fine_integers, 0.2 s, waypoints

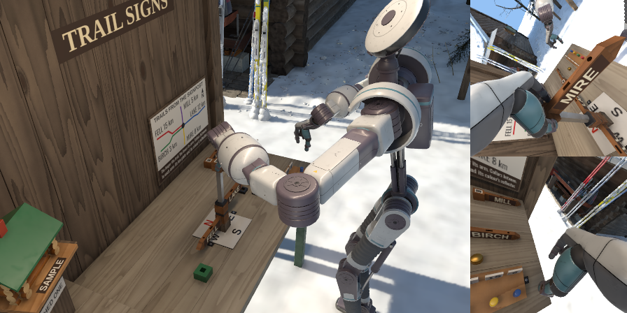R 430 -282 151, 0 0 -100, 77 -64 0, 40, tips 21 16 153, 21 99 155, 8 54 93. L 584 301 357, 42 -1 -91, 2 100 0, 38, tips 22 -28 153, 30 -86 155, 6 -86 154. Base. Camera -112 1559 1347, 38 -74 -56, -90 -43 -3
42962,-28154,15139,28428,13304,65,4019,2135,1615,15327,2132,9922,15492,850,5426,9276,58421,30114,35697,310,27059,-103,3771,2208,-2753,15307,3012,-8554,15464,618,-8574,15434,0,0,0

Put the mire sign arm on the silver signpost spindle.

42933,-28166,15114,28433,13306,63,4051,2119,1598,15329,2128,9942,15492,852,5449,9242,58420,30115,34596,313,27067,-89,2272,2475,-5826,14415,2894,-6615,14942,665,-7345,15056,0,17,2
